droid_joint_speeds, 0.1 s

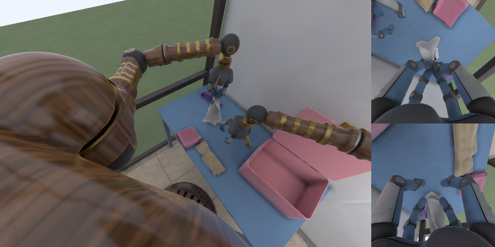R joints 28 81 -110 115 66 -65 -1, 557 39 959, 11 19 -98, -8 98 18, 59, tips 0 -40 179, 40 0 179, 0 39 179, -40 0 178. L joints 48 76 -84 106 78 -100 22, 669 221 1102, 0 0 -100, -83 56 0, 7, tips 0 13 179, 17 0 180, 2 -13 179, -14 -2 180. Torso joints 458. Base. Head 35 58. Camera 95 41 1684, 43 30 -85, 57 -82 0

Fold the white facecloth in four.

[0.19, -0.15, -0.05, 0.11, -0.44, 0.34, -0.08, 0.70, 0.000, 0.000, 0.000, 0.000, 0.000, 0.000, 0.000, 0.000, 0.000, 0.000, 0.000, 0.000, 0.06, 0.04, -0.02, 0.01, -0.05, 0.03, -0.40, 1.00, 0.000, 0.000, 0.000, 0.000, 0.000, 0.000, 0.000, 0.000, 0.000, 0.000, 0.000, 0.000, 0.000, 0.000, 0.000, 0.00, 0.00, 0.00]
